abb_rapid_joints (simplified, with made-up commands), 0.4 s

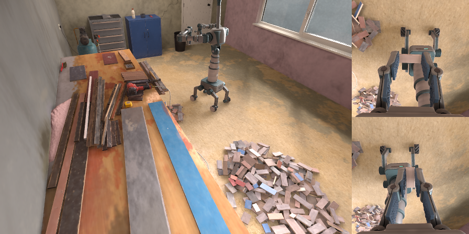R joints 94 38 -82 113 -89 97 -105, 443 -127 923, -1 -1 -100, -1 -100 1, 15. L joints 92 37 -80 114 -89 98 -104, 437 121 926, 0 0 -100, -1 -100 0, 39. Torso joints 284. Base. Camera -1724 2502 1950, 57 -55 -61, -70 -72 0
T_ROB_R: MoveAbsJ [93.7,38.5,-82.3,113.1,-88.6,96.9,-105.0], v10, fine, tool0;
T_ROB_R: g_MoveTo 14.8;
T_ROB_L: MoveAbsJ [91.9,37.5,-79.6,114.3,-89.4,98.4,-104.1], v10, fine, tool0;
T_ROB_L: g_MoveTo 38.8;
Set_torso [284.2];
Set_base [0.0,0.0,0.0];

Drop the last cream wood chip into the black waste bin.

T_ROB_R: MoveAbsJ [93.7,38.5,-82.3,113.0,-88.6,96.9,-105.2], v400, fine, tool0;
T_ROB_R: g_MoveTo 0.4;
T_ROB_L: MoveAbsJ [91.9,37.4,-79.7,114.2,-89.4,98.4,-104.2], v400, fine, tool0;
T_ROB_L: g_MoveTo 0.0;
Set_base [100.2,-73.9,0.3];
